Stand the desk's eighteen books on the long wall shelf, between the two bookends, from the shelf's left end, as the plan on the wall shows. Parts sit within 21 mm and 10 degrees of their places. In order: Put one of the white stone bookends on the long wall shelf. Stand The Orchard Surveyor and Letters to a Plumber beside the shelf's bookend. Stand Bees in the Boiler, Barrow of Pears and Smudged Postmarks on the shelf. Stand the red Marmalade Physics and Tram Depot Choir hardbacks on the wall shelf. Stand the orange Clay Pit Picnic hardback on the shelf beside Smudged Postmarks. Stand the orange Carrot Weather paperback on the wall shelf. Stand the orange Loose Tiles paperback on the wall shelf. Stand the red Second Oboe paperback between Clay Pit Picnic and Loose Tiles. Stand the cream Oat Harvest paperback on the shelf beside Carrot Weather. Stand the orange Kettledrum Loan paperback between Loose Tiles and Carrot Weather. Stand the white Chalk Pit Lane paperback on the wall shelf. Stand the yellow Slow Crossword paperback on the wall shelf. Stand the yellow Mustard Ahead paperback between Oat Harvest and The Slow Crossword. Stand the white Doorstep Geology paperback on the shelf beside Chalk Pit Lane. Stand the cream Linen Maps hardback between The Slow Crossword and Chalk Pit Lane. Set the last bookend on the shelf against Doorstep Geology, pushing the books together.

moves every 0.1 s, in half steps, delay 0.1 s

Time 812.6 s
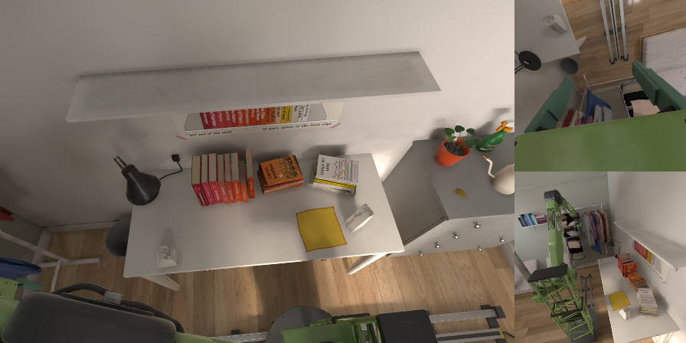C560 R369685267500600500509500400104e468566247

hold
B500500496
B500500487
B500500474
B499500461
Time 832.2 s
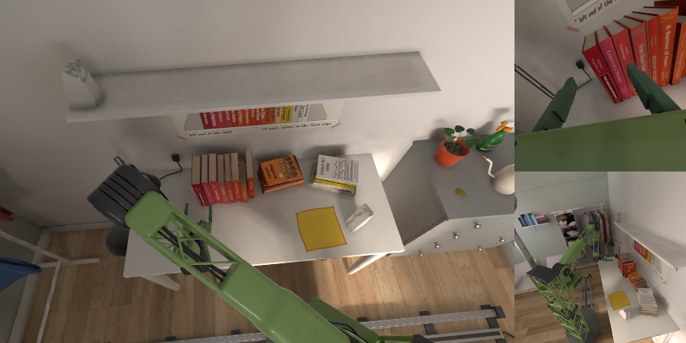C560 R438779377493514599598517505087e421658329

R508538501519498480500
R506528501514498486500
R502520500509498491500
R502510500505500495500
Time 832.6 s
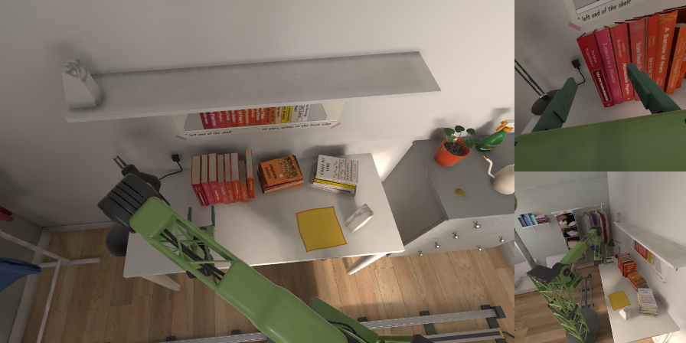C560 R439787378492502600600502508087e417675333

R500504498502500498500
hold
hold
hold
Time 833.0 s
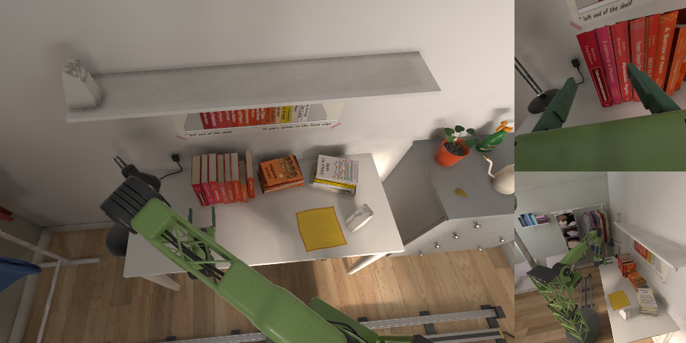C560 R439789377492500600600500508087e416678333

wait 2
R498500526
R495500552
R494500574
R490500581
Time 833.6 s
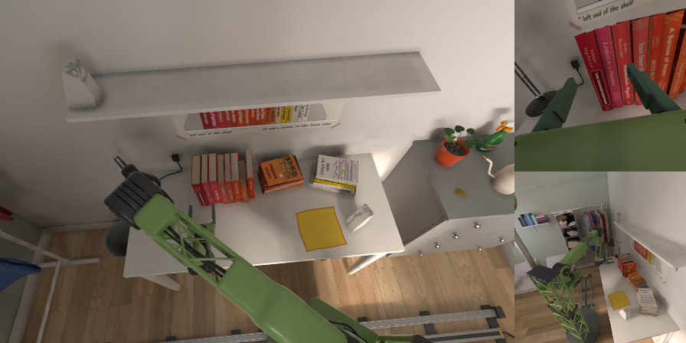C560 R439789383492500600600500508087e420677337

R491500576
R495500562
R494500554
R494500554
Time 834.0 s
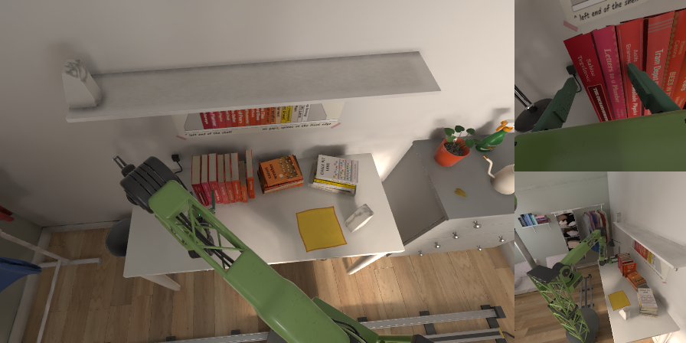C560 R438788399492500600600500508087e428675348

R494500554
R494502554
R495500550
R496500542
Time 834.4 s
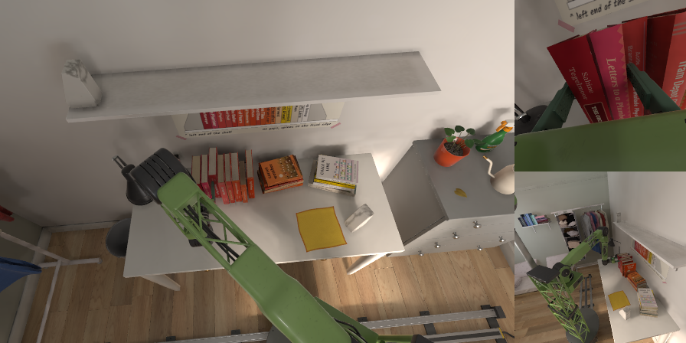C560 R436789410492500600600500508087e434674354

R496500526500498500472
hold
hold
hold
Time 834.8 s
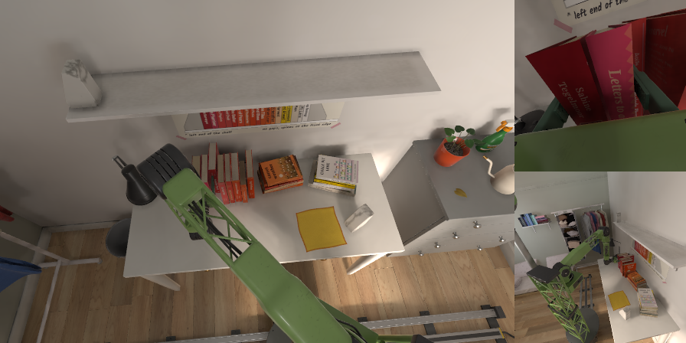C560 R436789416492500600600500508080e437673357

hold
hold
hold
hold
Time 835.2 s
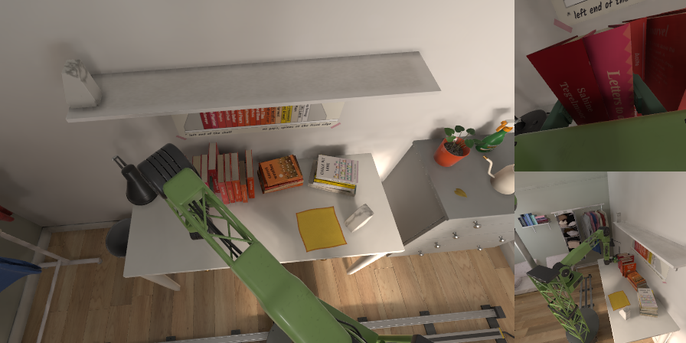C560 R436789416492500600600500508070e437673357

hold
hold
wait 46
R499476490
R501452478
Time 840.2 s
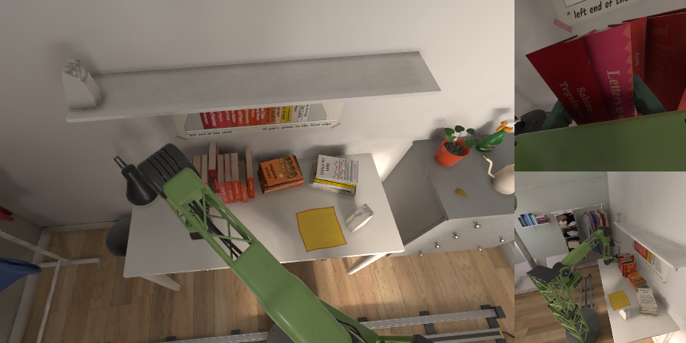C560 R436789416492500600600500508070e437673357

R503420462
R505404452
R504400446
R504396442
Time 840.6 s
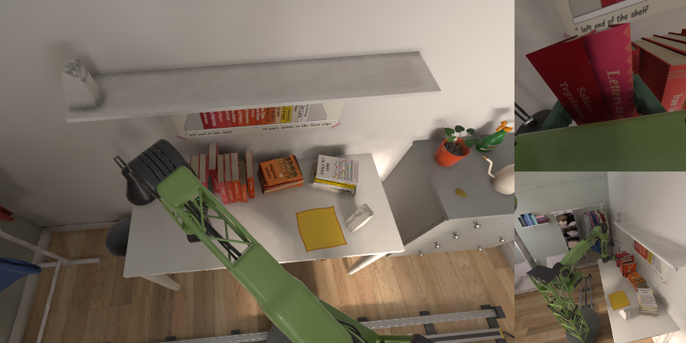C560 R437776409491502600600500509070e437659350

R506396444
R504396446
R497394447
R489394452
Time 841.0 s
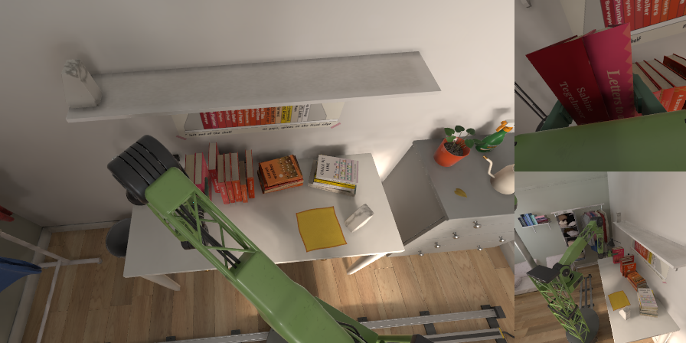C560 R438755396491503600600500509070e438638338

R479392461
R470392467
R464390469
R462390468
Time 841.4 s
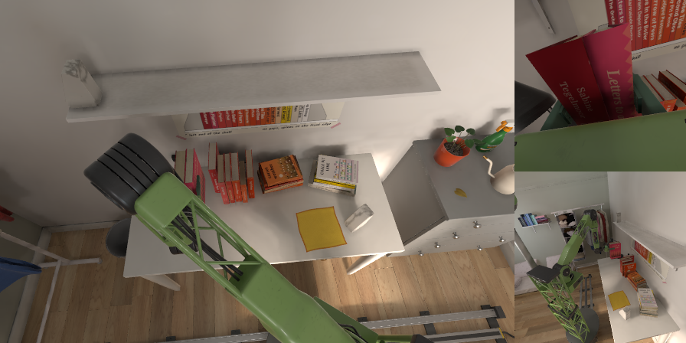C560 R433734387492503600600500508070e442617322

R464392471
R463392473
R463392477
R463392479
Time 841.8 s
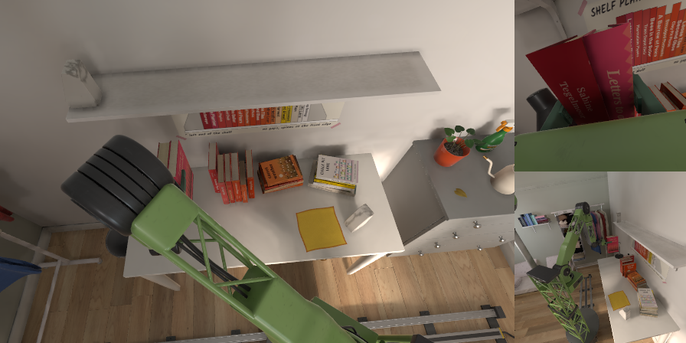C560 R425712381492502600600500508070e450597305

R464392483
R462390486
R463388491
R463390491
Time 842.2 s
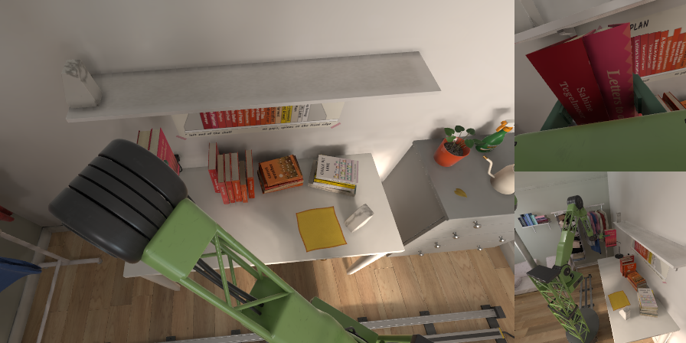C560 R417689377492502600600500508070e462582292

R462390495
R462390497
R462390499
R462392497
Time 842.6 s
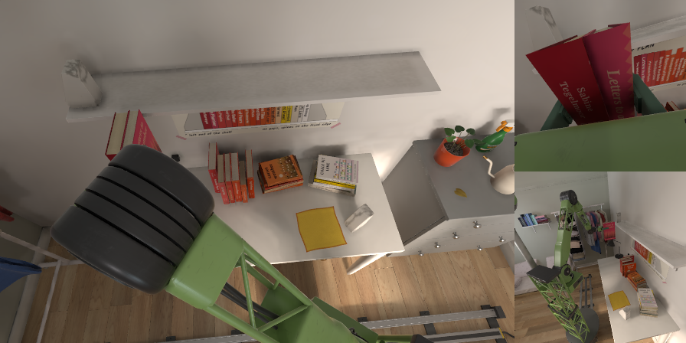C560 R408667376492502600600500508070e473571282

R462390497
R464388497
R464390499
R464392499
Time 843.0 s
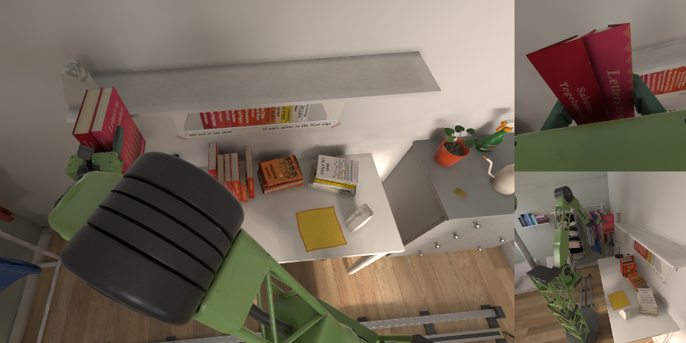C560 R400644376492502600600500508070e482565275

R464396497
R466400497
R474420498
R484446500
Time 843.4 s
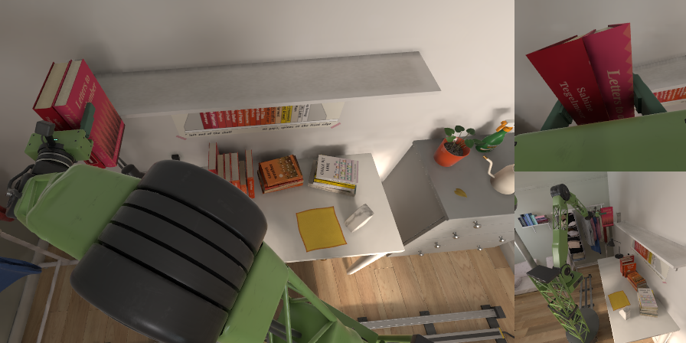C560 R392623376492502600600500508070e487561271

R492470499
hold
hold
hold
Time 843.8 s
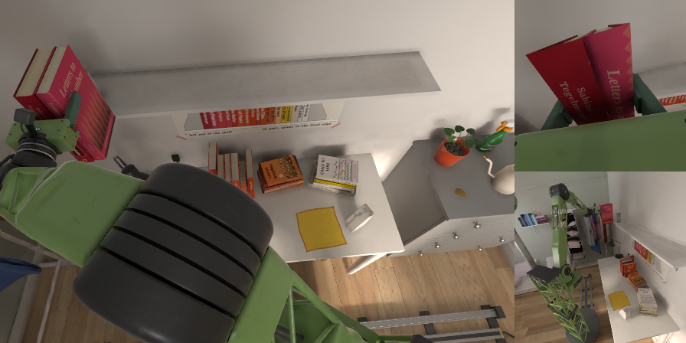C560 R390616376491502600600500509070e488561270

hold
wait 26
R499494522
R497496550
R495500580
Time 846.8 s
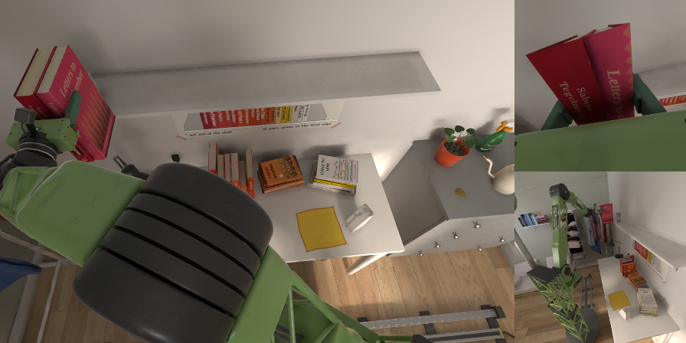C560 R389616377491502600600500509070e487561271

R493502594
R492500602
R491500606
R491500606
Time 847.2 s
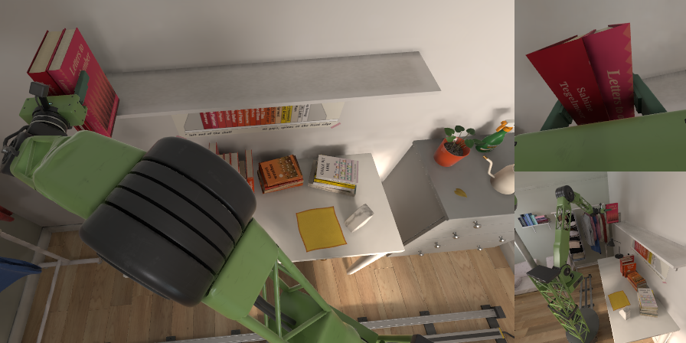C560 R388618397491501600600500509070e483566282

R492502602
R493506592
R495512576
R497520546
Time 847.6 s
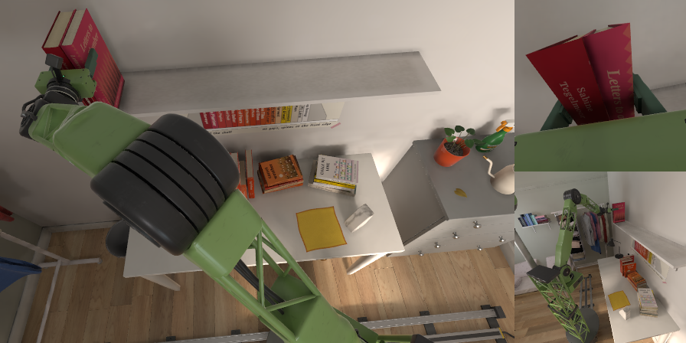C560 R386620420491501600600500509070e478573295

R501522520
R502512502
hold
hold
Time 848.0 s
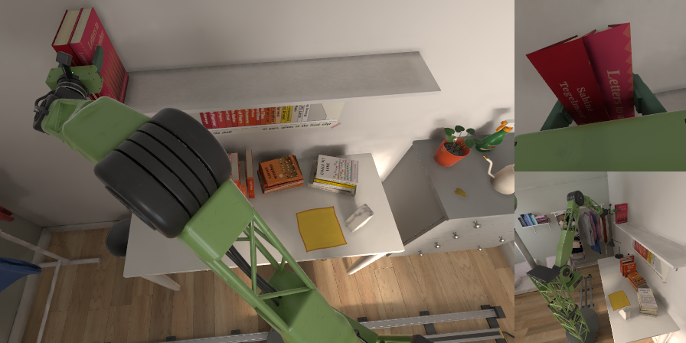C560 R385624426491500600600500509070e475576300

hold
hold
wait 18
R500504500498502500510
R500502500500502500507
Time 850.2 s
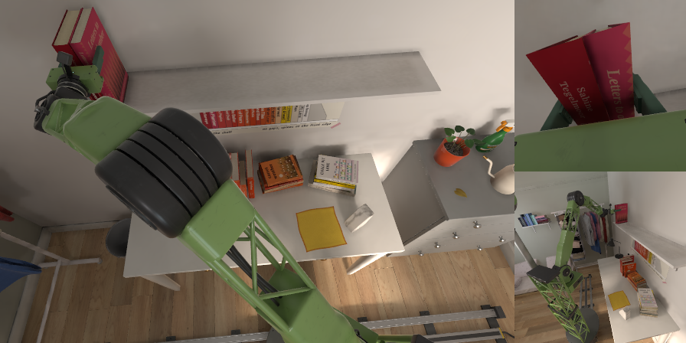C560 R385624426491500600600500509070e475576300

hold
R500500500
R500498500
R500498498
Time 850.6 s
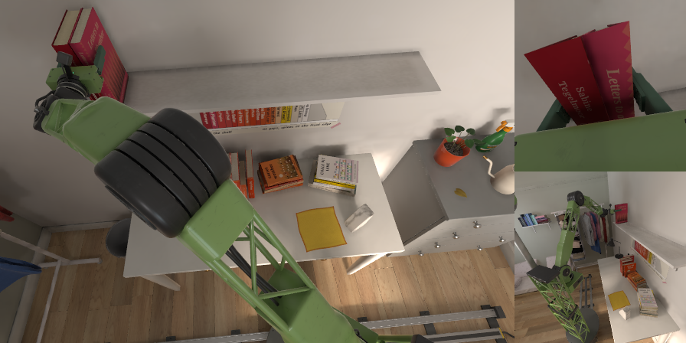C560 R386624426492500600600500508077e475576300

R501498480
R504498458
R507498434
R507500422
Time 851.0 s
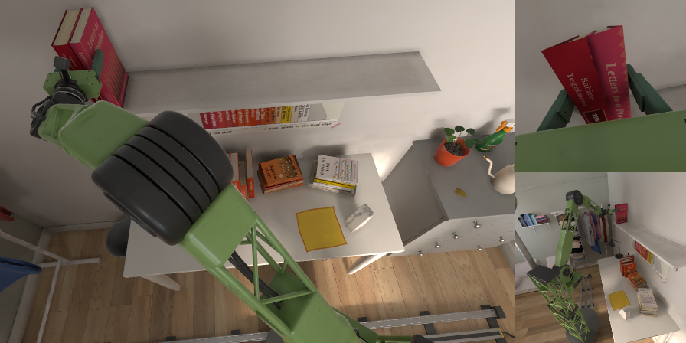C560 R386623420492499600600500508077e476575297

R508500418
R507504420
R507518434
R503538450498500500527
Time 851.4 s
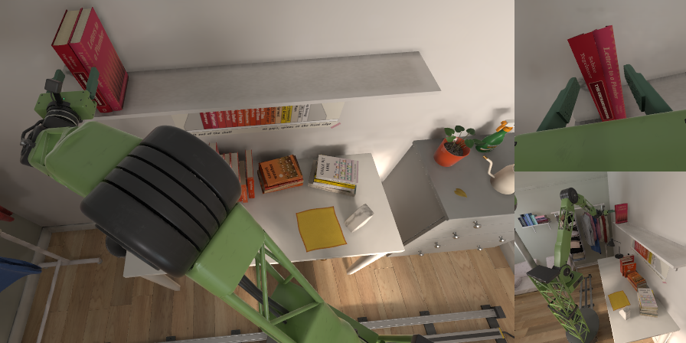C560 R387624402491499600600500509077e479569287

R499562465
R495578475
R495584481
R494580483500498498500
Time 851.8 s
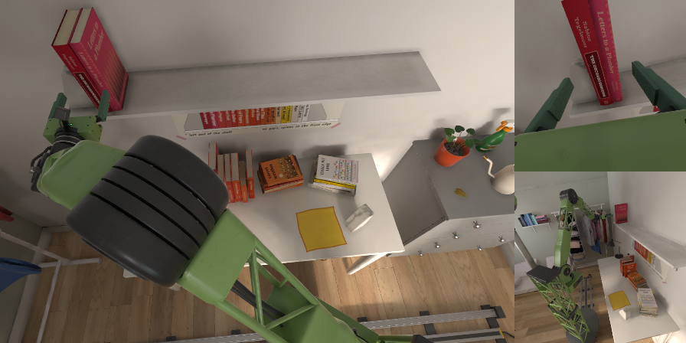C560 R387638395491500600600500509104e476570285

R498562486
R499542490
R499520496
hold
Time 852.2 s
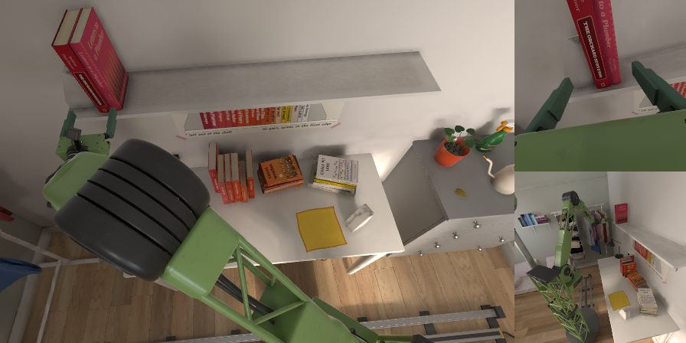C560 R387650392490500600600499510104e470574287

hold
hold
B496497500
R500500500 B488492499
B479485497
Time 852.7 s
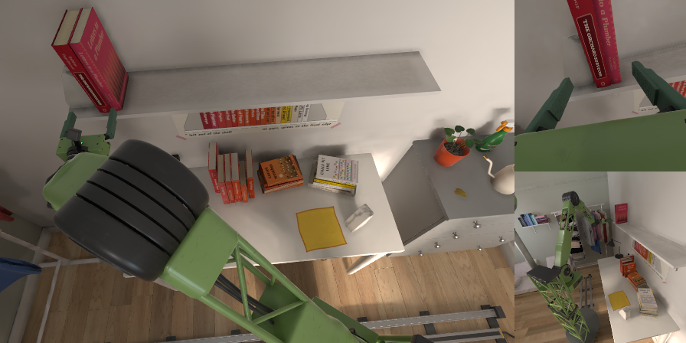C560 R387650392490500600600499510104e470575287

B471478496
B463474495
B457470495
B454465494
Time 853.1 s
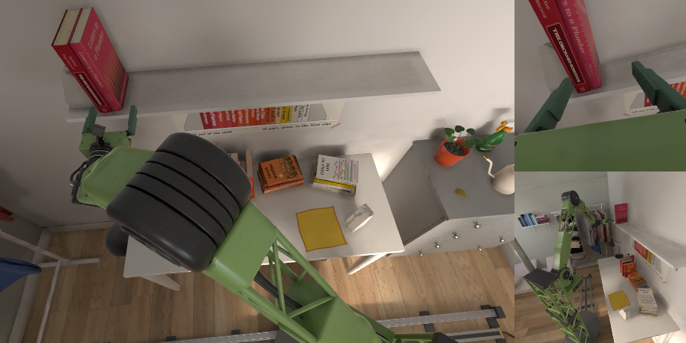C560 R403651396492500600600499508104e485575289

B450462493
B447461493
B447460493
B448460493
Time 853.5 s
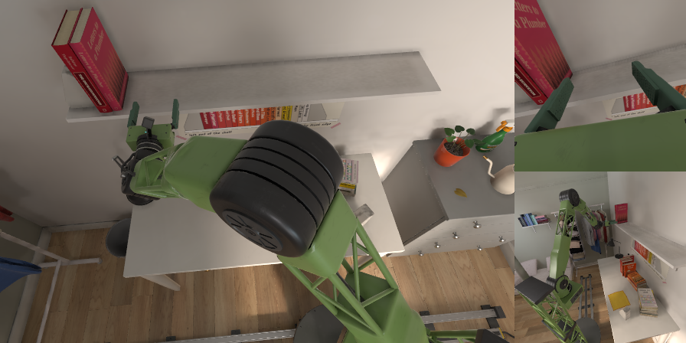C560 R434650401494500600600500506104e513575293

B450461493
B453463494
B457466495
B463470495
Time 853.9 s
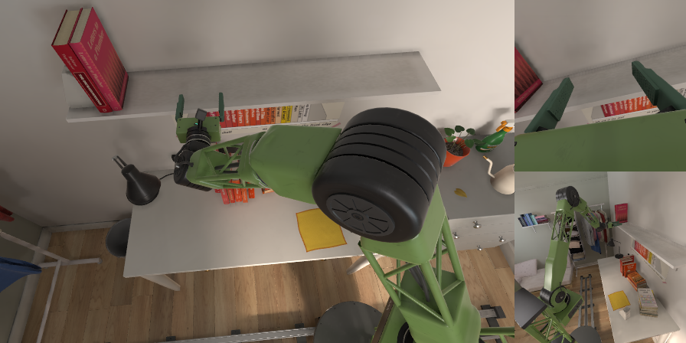C560 R465650407495500600600500505104e542575298

B470475496
B477481497
B484488498
B492494499
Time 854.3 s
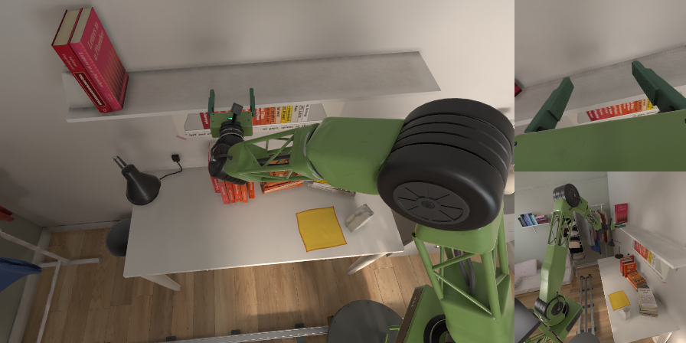C560 R485650411497500600600500503104e561575301

hold
hold
hold
hold
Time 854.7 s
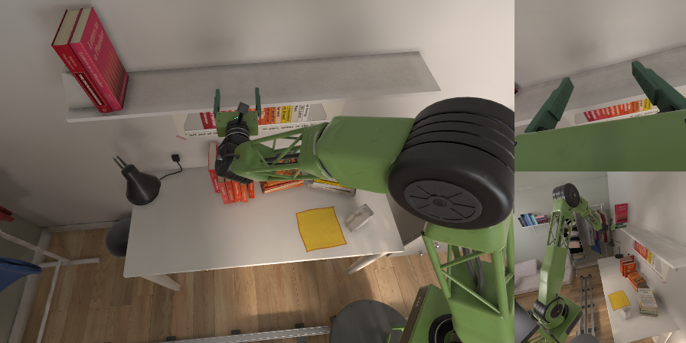C560 R488650412497500600600500503104e563575301

hold
hold
hold
R500518488
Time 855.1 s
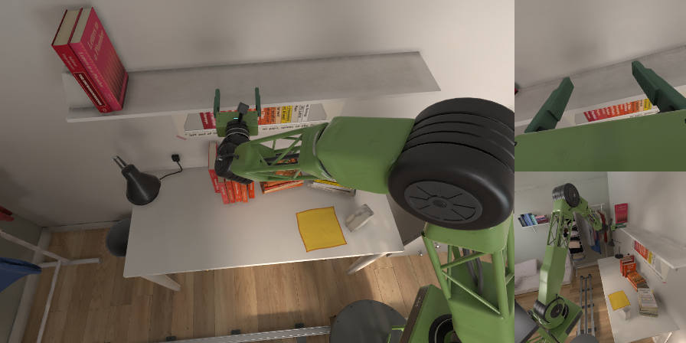C560 R488650411497500600600500503104e563575301

R500540472
R498562455
R499578447
R498586445500498500500
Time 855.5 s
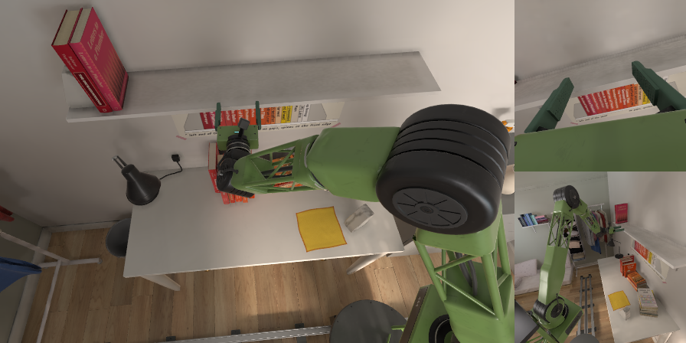C560 R488660404497500600600500503104e560577300

R497590447
R497594451
R496596455
R496598459
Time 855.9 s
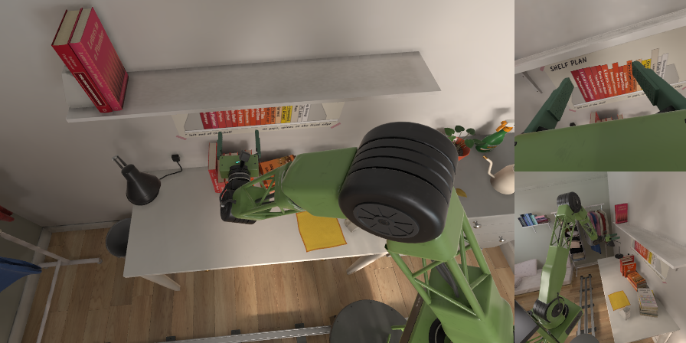C560 R487680393496500600600500504104e549584299

R495598463500500500500
R494600469500498500500
R493602475
R495602479
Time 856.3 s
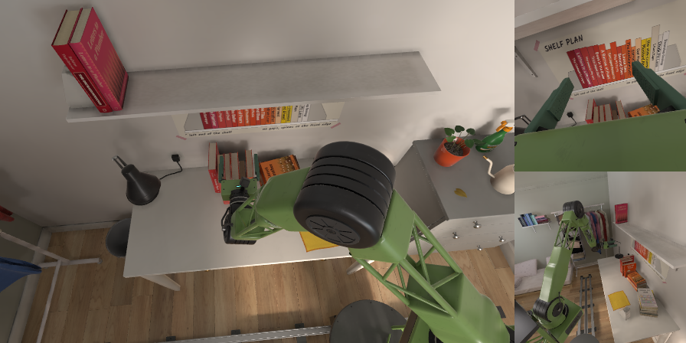C560 R486702385495500600600500505104e535596301

R492604483
R494604487
R493604491498498500500
R491604495
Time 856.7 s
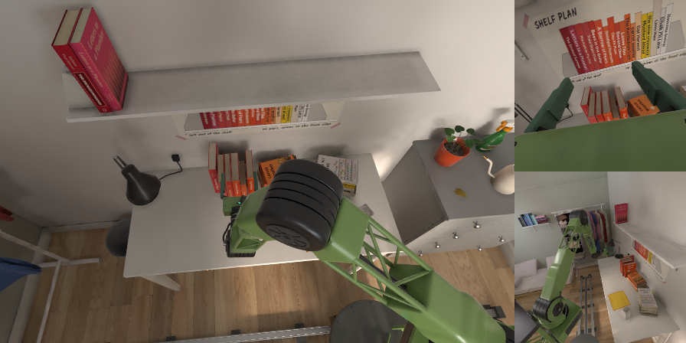C560 R484725382494500600600500506104e521612304

R492604497500498500500
R490606499
R492606499
R492606499
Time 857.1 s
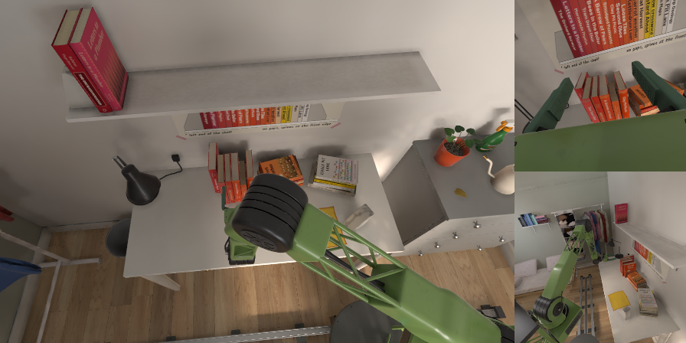C560 R482748381493500600600500507104e509632308

R492604499500498500500
R492604499
R492604499
R492602499
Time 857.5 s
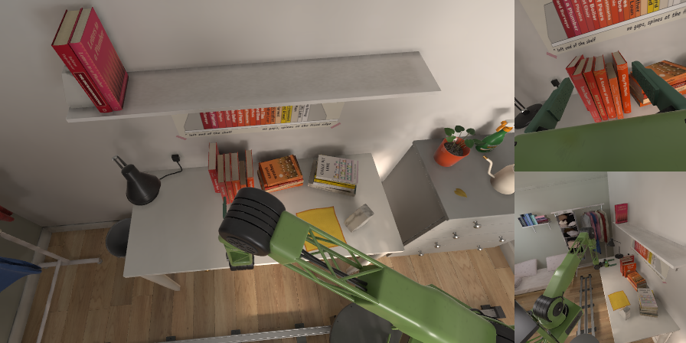C560 R481771381493500600600500507104e499654312

R492592499500498500500
R494570499
R496548499
R498524500
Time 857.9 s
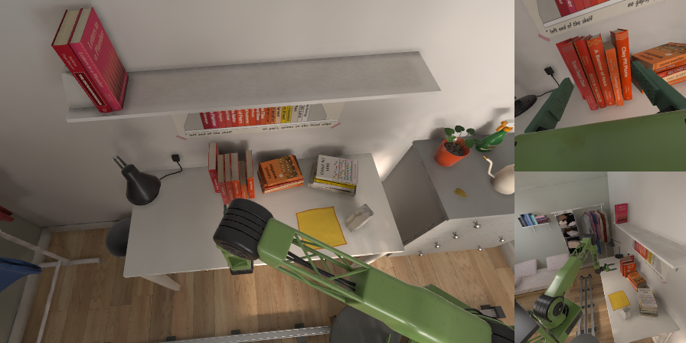C560 R479789381492499600600500508104e493673314

hold
hold
hold
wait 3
R497500524
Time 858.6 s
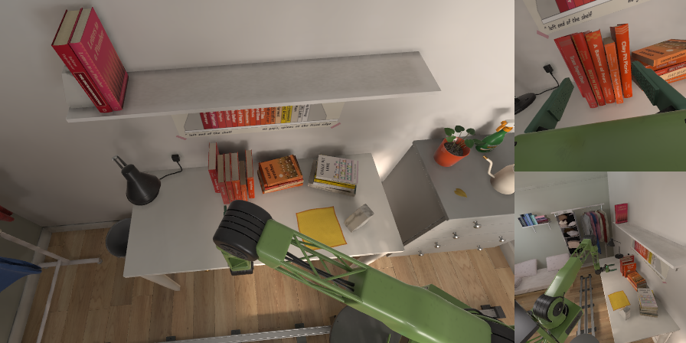C560 R479791381492500600600500508104e493676314

R495500550
R494502574
R490500581
R491500576
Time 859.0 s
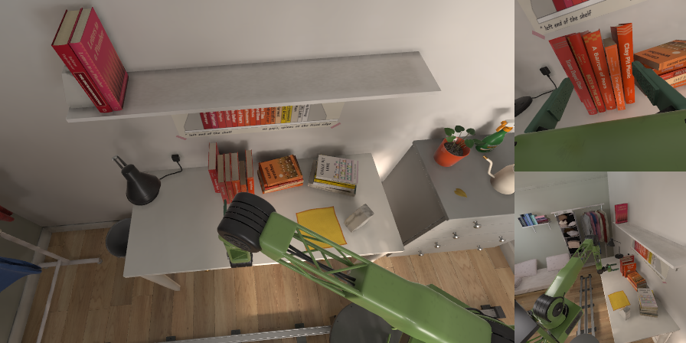C560 R478791390492500600600500508104e496676321

R493500562
R495500552
R494500554
R494500556
